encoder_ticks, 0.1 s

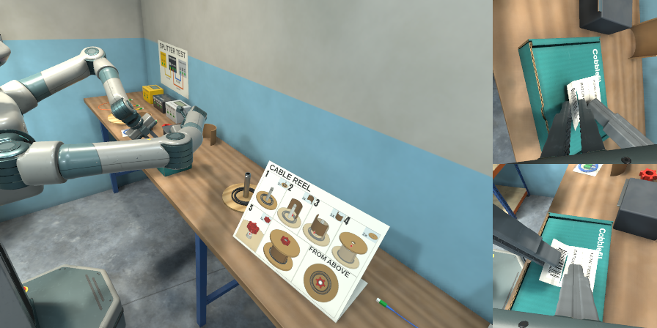R joints 91 26 -93 79 124 -65 -47, 661 7 92, -16 60 -78, 99 8 -14, 0. L joints 110 18 -112 121 -118 75 19, 613 24 99, 58 -1 -81, 81 -2 58, 13. Torso joints 643. Base. Camera 95 -1136 755, 59 63 -51, 76 -64 8
3081,2341,989,2944,3456,1307,1510,0,3297,2250,769,3422,702,2902,2261,13,643,0,0,2048

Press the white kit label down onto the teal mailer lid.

3079,2339,986,2944,3453,1309,1512,0,3298,2250,771,3420,709,2900,2257,20,642,0,0,2048
